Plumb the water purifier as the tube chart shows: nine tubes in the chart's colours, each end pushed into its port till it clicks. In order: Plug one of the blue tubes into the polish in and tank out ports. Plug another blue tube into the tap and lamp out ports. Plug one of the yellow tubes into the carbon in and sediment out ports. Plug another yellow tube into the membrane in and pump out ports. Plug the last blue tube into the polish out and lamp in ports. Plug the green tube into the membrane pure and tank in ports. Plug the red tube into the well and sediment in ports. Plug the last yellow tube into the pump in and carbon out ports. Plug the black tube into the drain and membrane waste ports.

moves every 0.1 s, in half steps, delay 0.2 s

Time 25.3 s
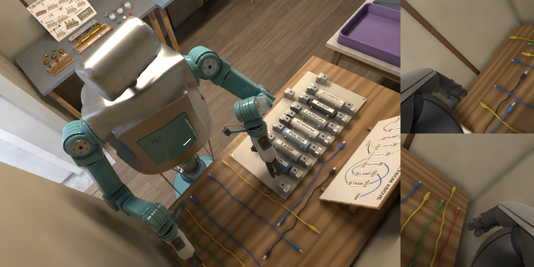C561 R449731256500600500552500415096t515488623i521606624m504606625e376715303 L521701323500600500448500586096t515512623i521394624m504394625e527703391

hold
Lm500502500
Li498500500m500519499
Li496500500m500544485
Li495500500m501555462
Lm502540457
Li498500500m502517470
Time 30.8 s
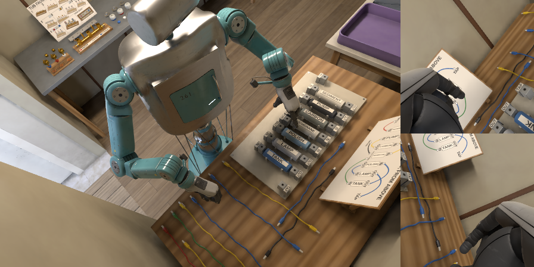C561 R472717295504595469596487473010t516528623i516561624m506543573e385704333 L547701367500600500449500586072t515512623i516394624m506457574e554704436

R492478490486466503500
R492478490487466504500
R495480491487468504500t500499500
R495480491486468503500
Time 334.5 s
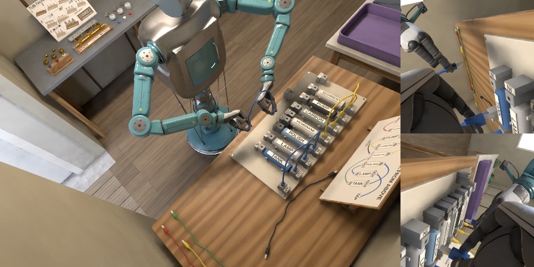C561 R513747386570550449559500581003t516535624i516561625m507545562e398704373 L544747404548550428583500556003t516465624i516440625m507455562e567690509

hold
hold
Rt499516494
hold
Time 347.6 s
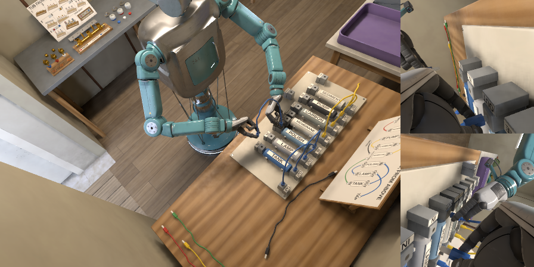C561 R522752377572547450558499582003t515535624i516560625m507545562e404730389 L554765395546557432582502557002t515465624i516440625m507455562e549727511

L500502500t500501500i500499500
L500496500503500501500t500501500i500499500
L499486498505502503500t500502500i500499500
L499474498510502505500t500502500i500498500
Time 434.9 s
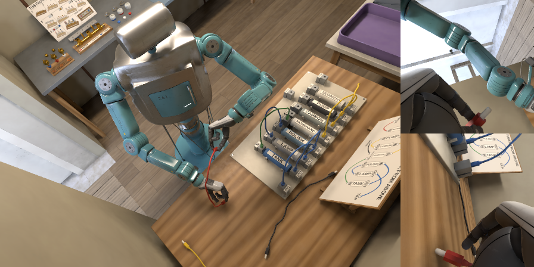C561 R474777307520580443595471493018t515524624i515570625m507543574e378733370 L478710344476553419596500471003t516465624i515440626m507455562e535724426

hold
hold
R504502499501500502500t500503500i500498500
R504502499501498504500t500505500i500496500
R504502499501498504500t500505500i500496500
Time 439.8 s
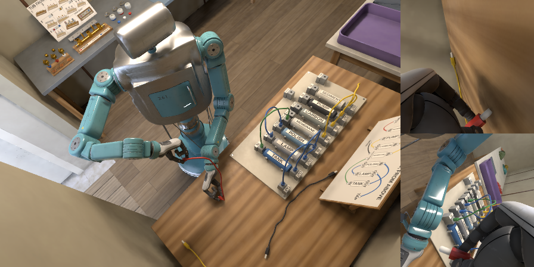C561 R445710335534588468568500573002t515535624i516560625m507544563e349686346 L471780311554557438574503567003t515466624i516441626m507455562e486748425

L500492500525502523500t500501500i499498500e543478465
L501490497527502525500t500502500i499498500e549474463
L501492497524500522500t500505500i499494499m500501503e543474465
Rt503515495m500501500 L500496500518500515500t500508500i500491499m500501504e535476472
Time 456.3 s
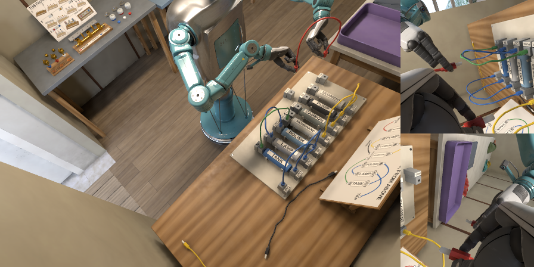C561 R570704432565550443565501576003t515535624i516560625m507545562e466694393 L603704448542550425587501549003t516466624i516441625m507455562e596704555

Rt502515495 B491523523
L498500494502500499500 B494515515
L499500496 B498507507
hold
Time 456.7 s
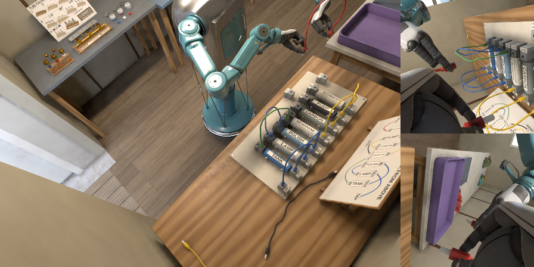C561 R582704454570550449558501581003t515535624i516560625m507545562e484694408 L613704472549550429582501557003t516466624i516441625m507455562e596704581

L499500496
hold
hold
hold
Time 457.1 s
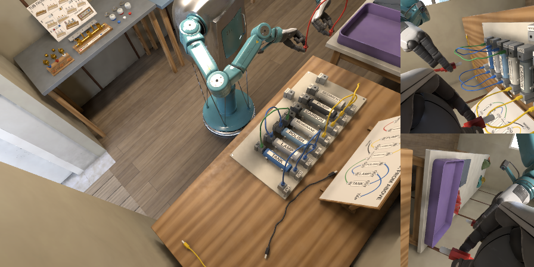C561 R582704455570550450558500582003t515535624i516560625m507545562e486694410 L613704473549551429582500557003t516466624i516441625m507455562e596704584

hold
hold
hold
hold
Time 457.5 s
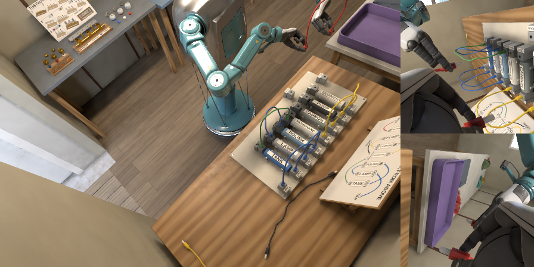C561 R582704455570550450558500582003t515535624i516560625m507545562e486694410 L614704474549551429582500557003t516466624i516441625m507455562e596704584

hold
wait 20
R498510501 L498510501
R495522504 L497522503
R492540507 L493540504
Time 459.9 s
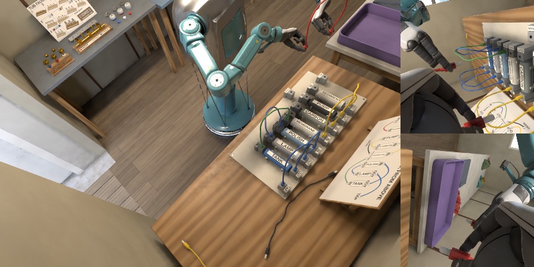C561 R582704455571550450558500582003t515535624i516560625m507545562e486694410 L614704474549550429582500557003t516466624i516441625m507455562e596704584

R490558508 L492556507499500498500
R491572505502500499500 L488570508497500499500
R492580503 L488580508
R503580495 L491584505
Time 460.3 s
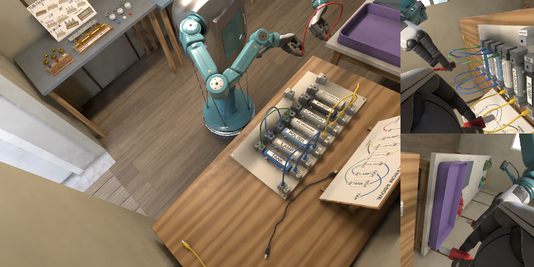C561 R581714456571550450558500582003t515535624i516560625m507545562e484699410 L612714475550550429582500558003t516466624i516441625m507455562e594707587

R513580487502500499500 L498582501499500498500
R522580478 L506580492497500499500
R527576472 L514578485497502499500
R528570470 L522578478
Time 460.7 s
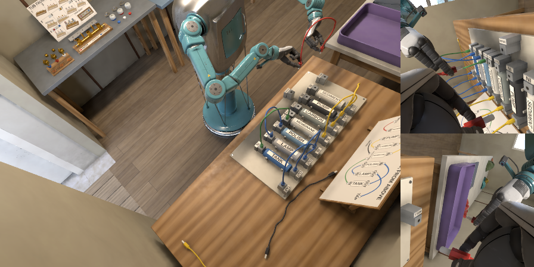C561 R581730455571551451558499582003t515535624i516560625m507545562e480709413 L611730476550549429582500558003t516466624i516441625m507455562e590715590

R528566472 L527574472499500498500
R525554475 L528570472
R520540478502498499500 L528562472
R514524485 L523550475
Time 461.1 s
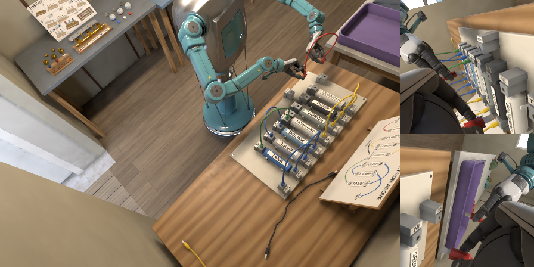C561 R588747448571551451558499582003t515535624i516560625m507545562e479715416 L616748470550548428582500557003t516466624i516441625m507455562e586723584

R508512491 L519538481
R503504497 L515524487499500498500
R502502499 L509512491
hold
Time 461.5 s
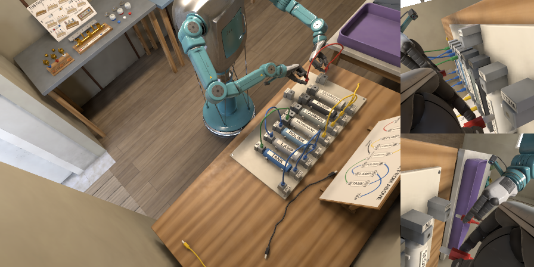C561 R591751446571551452557498582003t515535624i516560625m507545562e480717417 L621759465550547427582500557003t516466624i516441625m507455562e583727575

L502502499
hold
hold
hold
hold
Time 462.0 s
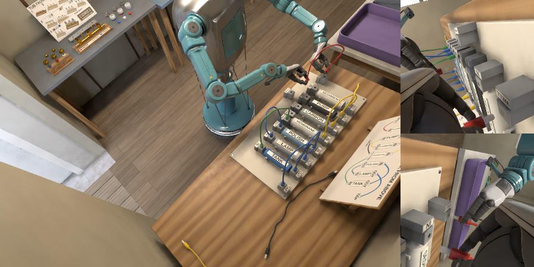C561 R591752446571551452557498582003t515535624i516560625m507545562e480717417 L622760464550547427582500557003t516466624i516441625m507455562e583727572

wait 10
L500506500
L499514498498498501500
L499518498
L500516500
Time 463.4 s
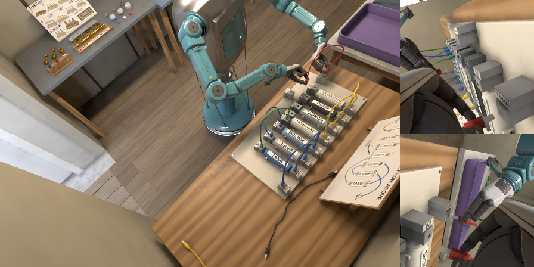C561 R591752446571551452557498582003t515535624i516560625m507545562e480717417 L622760464550547427582500557003t516466624i516441625m507455562e583727572

L500512500
L500510500
L501512502
L501514502
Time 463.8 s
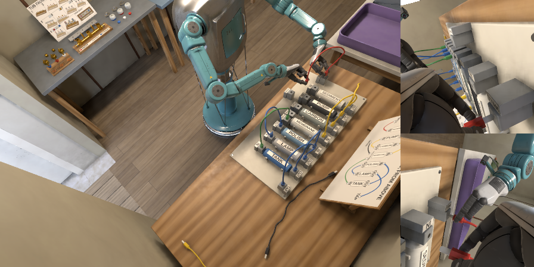C561 R591752446571551452557498582003t515535624i516560625m507545562e480717417 L622764464551547427582501557003t516466624i516441625m507455562e581729571

L501516504
L501516504
L501516504502500499500
hold
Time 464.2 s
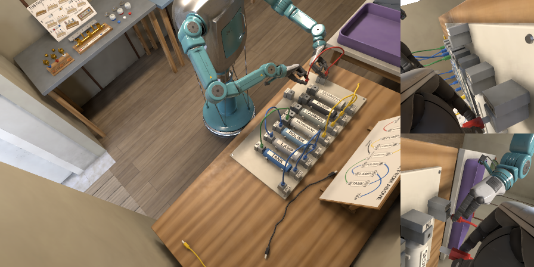C561 R591751446571551452557498582003t515535624i516560625m507545562e480717417 L622765464551546427582501557003t514466624i516441625m507455562e580730570

hold
hold
hold
hold
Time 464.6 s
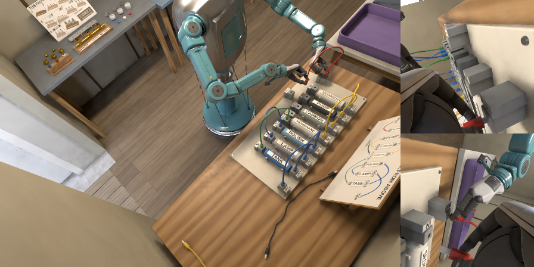C561 R591752446571551452557498582003t515535624i516560625m507545562e480717417 L622766464551546427582501557003t515466624i516441625m507455562e580730570

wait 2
L503506501t501492498i501507498
L501502502t500501500i500501500
L500500500501500502500i500499500
L499494498503500503500t500502500i500499500e509490503
L501482496511500509500i500499500e525472498
L503472495520500515500t500501500
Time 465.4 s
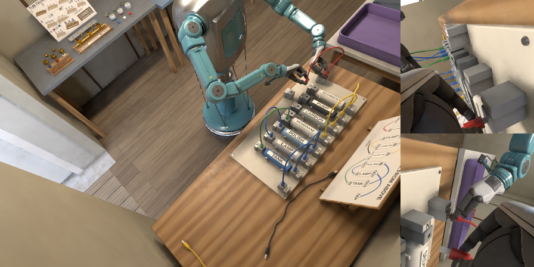C561 R591752446571551452557498582003t515535624i516560625m507545562e480717417 L622766465550546427582501557005t515468624i515440625m507455562e580730570

L503472495524500515500
L503476495521500512500
L504486499513500508500i500499500m500500501
Li500498500m500500502
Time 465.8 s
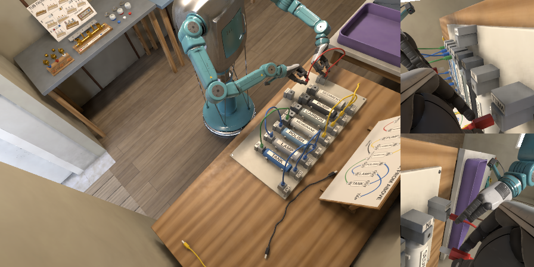C561 R591752446571551452557498582003t515535624i516560625m507545562e480717417 L622762464546559434582501558007t515469624i516439625m507455562e586723569

R500500500 L500500500t500501500m500501507
Lm499501504
Li499499500m499501507
Lt501498500i500503500m499500507
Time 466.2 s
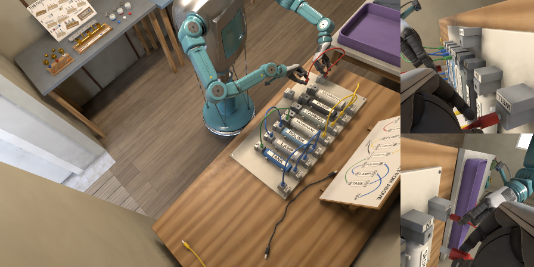C561 R591752446571551452557498582003t515535624i516560625m507545562e480717417 L622760464544565437582500558008t515469624i516437625m507456564e588720567

Lt500496500i500505500
hold
Lt500497501i501505500
Lt500497500i501505500
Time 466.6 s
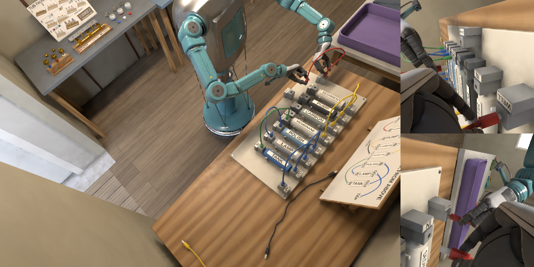C561 R591752446571551452557498582003t515535624i516560625m507545562e480717417 L622760464544565437582500558005t515468624i515439626m506457574e588720567

Lt500496500i500505500
Lt500495500i500506500
Lt500497500i500501500
Lt501494498i501507498m500500499
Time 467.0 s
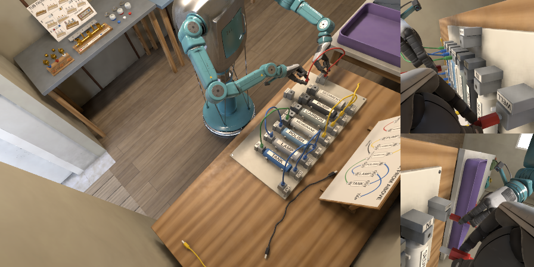C561 R591752445571551452557498582003t515535624i516560625m507545562e480717417 L622760464544564437582500558000t515465624i516444626m506457575e588720567

Lt501489497i502511497m500500497
Lt501487496i502515495
Lm501500497
Lm501500497
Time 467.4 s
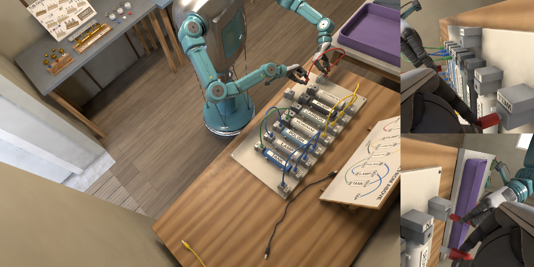C561 R591752445571551452557498582003t515535624i516560625m507545562e480717417 L622760464544564437582500558000t515464625i516445626m506456573e588720567

L501504502t502486496m500500497
L501508502m500500497
L501514504m500500497
L502522506m500500497
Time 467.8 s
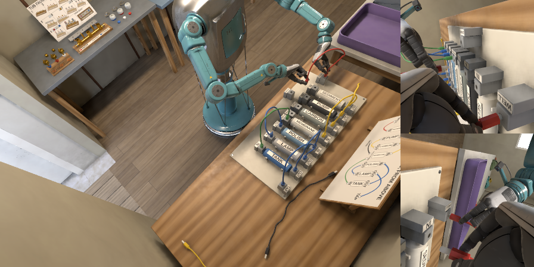C561 R591752445571551452557498582003t515535624i516560625m507545562e480717417 L622760464544564437582501558000t514464625i516446626m507456569e588720567

L504528507
L503532508m500500497
L503536508
L504538507
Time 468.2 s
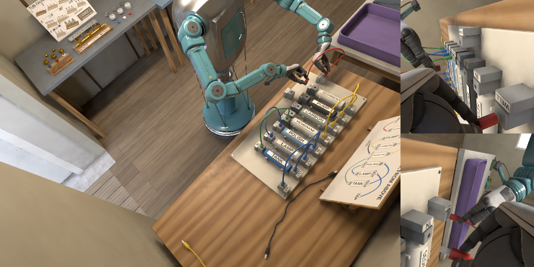C561 R591751446571551452557498582003t515535624i516560625m507545562e480717417 L622761464544563436582501558000t514463625i516445626m506456566e587721567

L505538509i503515495m500499499
L505540509
hold
Rt503515495
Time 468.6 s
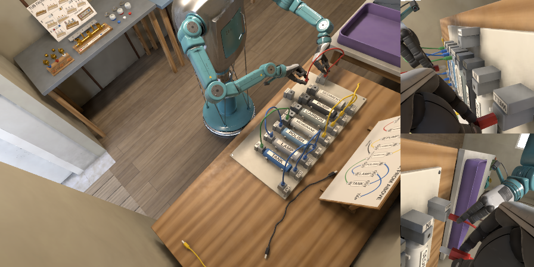C561 R591751446571551452557498582003t515535624i516560625m507545562e480717417 L622761464544562436582501557000t513462625i516444627m506456564e587722567

hold
hold
hold
hold
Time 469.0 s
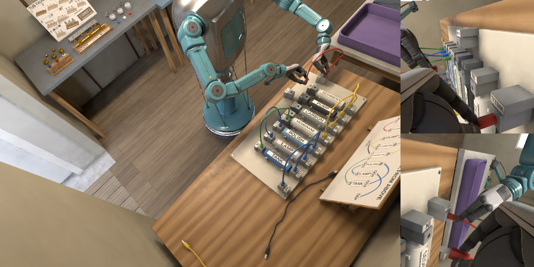C561 R591751446571551452557498582003t516535624i516560625m507545562e480717417 L622762465544563436582502557000t512462624i516444627m506455563e586722567

hold
L504528507
L504526505504500501500t503492497i502513496m500500501
L503520503t503502499i500501498m500501505
L501514504503500501500t503512500i499489499m500500506
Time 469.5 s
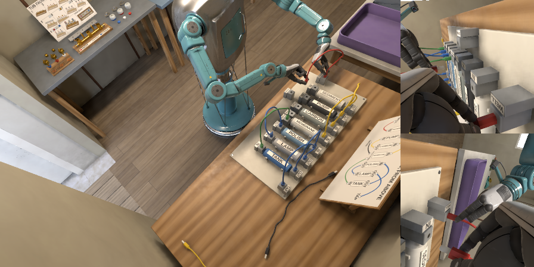C561 R591751446571551452557498582003t517535624i516560625m507545562e480717417 L622762465544563436582502557000t512462624i516444627m506455563e586722567

L498504507t503514500i499484499m500501505
L491492511500500500500i500487499m500500502
R503500501 L484476520t500505500i500494499m500500502
R505502503 L480472536i500500499m500500502
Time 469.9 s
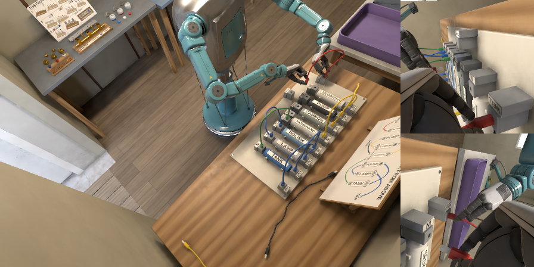C561 R591752445571551452557498582003t517535624i516560625m507545562e480717417 L622763465543563436582502557006t515468624i515437626m506456568e586722568

R515506506498502501500t501515495i503484494 L481468551i500502500m500500505
R525510511496502499500 L483464563m500501503
R536512513496500499500 L496460571m500500502e507476578
R543514515496500499500 L509458573
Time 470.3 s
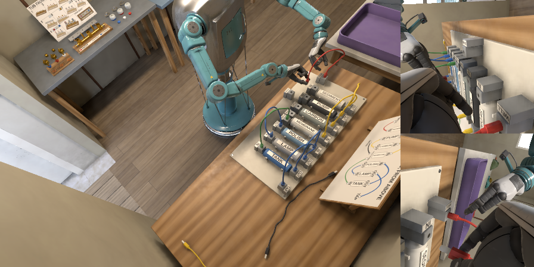C561 R593752446571551451558498582003t517535624i516560625m507545562e481717418 L618757473544563436582502558018t515476624i515429625m507456572e587722579

R544518513496500499500 L522460566
R539522508496500499500 L527468556
R530520501 L523478539
R520520497 L516486524
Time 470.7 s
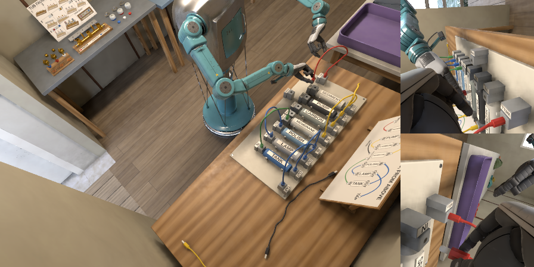C561 R601755449571549449558501582003t516535624i516560625m507545562e489719423 L620749488544563436582502558018t515476624i515430625m507457574e588716594

R511514496 L508494512
R505510496
R503506497 L500500500
hold
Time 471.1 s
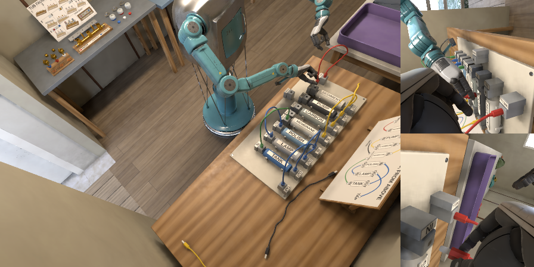C561 R606759448571548449558502582003t516535624i516560625m507545562e493720427 L623745494544563436582502557018t515476624i515430625m507457574e588714598

hold
hold
hold
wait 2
R498506501502500499500
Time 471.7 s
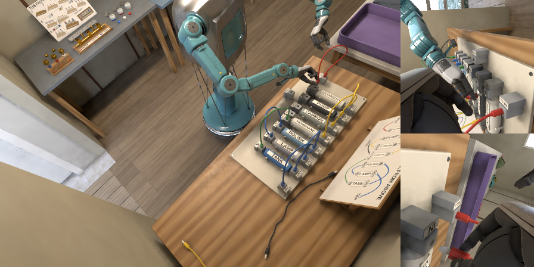C561 R607760448571548449558502582003t516535624i516560625m507545562e494720427 L623745494544563436582502557018t515476624i515430625m507457574e588714598

R496512501504500501500
R496516501
R500514500
R500512500
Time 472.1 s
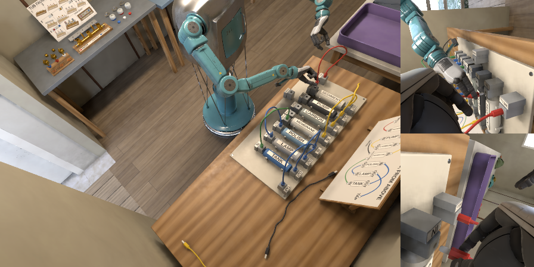C561 R606761448571549450558500582003t516535624i516560625m507545562e493721427 L623745494544563436582502557018t515476624i515430625m507457574e588714598

R500512500
R499512498
R497512499
R497516497
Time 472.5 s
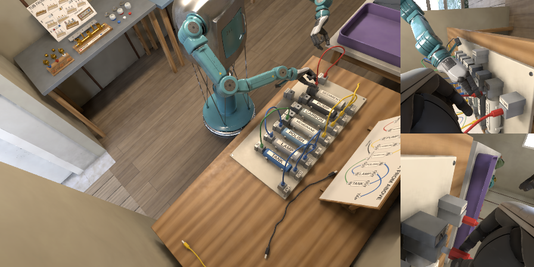C561 R606764448571549450558500582003t516535624i516560625m507545562e493723428 L623745494544563436582502557018t515476624i515430625m507457574e588714598

R496518495
hold
hold
hold
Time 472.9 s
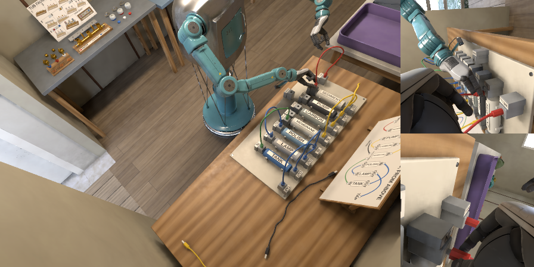C561 R606765448572549450557500582003t515535624i516560625m507545562e492724429 L623745494544563436582502557018t515476624i515430625m507457574e588714598

hold
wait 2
R499506498t501507498i501492498
R499504498t500499500i500499500
R499500498500500500500i500501500
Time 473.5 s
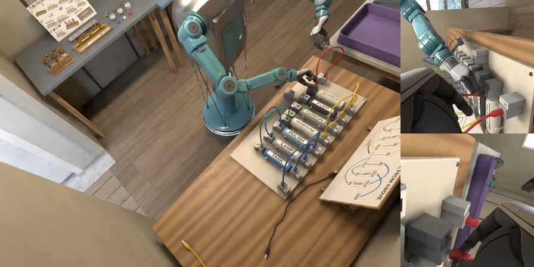C561 R606765448572549450557500582003t515535624i516560625m507545562e492724429 L623745494544563436582502557018t515476624i515430625m507457574e588714598

R500496500t500499500i500501500
R503484501505500509500t500499500i500502500
R504474501512500517500t500499500
R506472498513500521500t500499500
